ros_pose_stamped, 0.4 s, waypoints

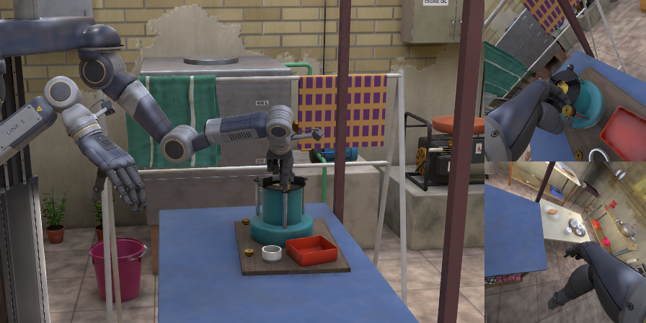R 463 -204 331, 0 0 -100, 100 0 0, 96, tips 15 -12 123, 21 106 124, 4 106 125, -13 107 122, -28 104 102. L 547 426 203, 0 0 -100, 41 -91 0, 21, tips 14 -28 124, 24 -64 126, 6 -63 126, -10 -41 57, -22 -40 52. Base. Camera 1268 -1162 735, -46 85 -26, 88 48 -1
right_pose: {position: {x: 0.4630, y: -0.2040, z: 0.3311}, orientation: {x: -0.707, y: -0.707, z: 0.001, w: 0.001}}
right_gripper: {position: 0.0960}
right_thumb: {thumb_x: 0.0149, thumb_y: -0.0120, thumb_z: 0.1231}
right_index: {index_x: 0.0211, index_y: 0.1056, index_z: 0.1242}
right_middle: {middle_x: 0.0039, middle_y: 0.1063, middle_z: 0.1253}
right_ring: {ring_x: -0.0125, ring_y: 0.1067, ring_z: 0.1216}
right_little: {little_x: -0.0282, little_y: 0.1043, little_z: 0.1022}
left_pose: {position: {x: 0.5472, y: 0.4261, z: 0.2031}, orientation: {x: -0.978, y: -0.208, z: 0.000, w: 0.001}}
left_gripper: {position: 0.0208}
left_thumb: {thumb_x: 0.0141, thumb_y: -0.0279, thumb_z: 0.1242}
left_index: {index_x: 0.0237, index_y: -0.0641, index_z: 0.1255}
left_middle: {middle_x: 0.0063, middle_y: -0.0633, middle_z: 0.1257}
left_ring: {ring_x: -0.0098, ring_y: -0.0407, ring_z: 0.0572}
left_little: {little_x: -0.0222, little_y: -0.0404, little_z: 0.0522}
base: {forward: 0.0000, left: 0.0000, turn_left: 0.000}

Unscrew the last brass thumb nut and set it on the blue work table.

right_pose: {position: {x: 0.4625, y: -0.2040, z: 0.3313}, orientation: {x: -0.707, y: -0.707, z: 0.000, w: 0.001}}
left_pose: {position: {x: 0.5474, y: 0.4254, z: 0.2034}, orientation: {x: -0.979, y: -0.202, z: 0.002, w: 0.001}}
left_gripper: {position: 0.0306}
left_thumb: {thumb_x: 0.0141, thumb_y: -0.0244, thumb_z: 0.1242}
left_index: {index_x: 0.0237, index_y: -0.0696, index_z: 0.1255}
left_middle: {middle_x: 0.0063, middle_y: -0.0696, middle_z: 0.1256}
left_ring: {ring_x: -0.0098, ring_y: -0.0399, ring_z: 0.0613}
left_little: {little_x: -0.0212, little_y: -0.0393, little_z: 0.0550}
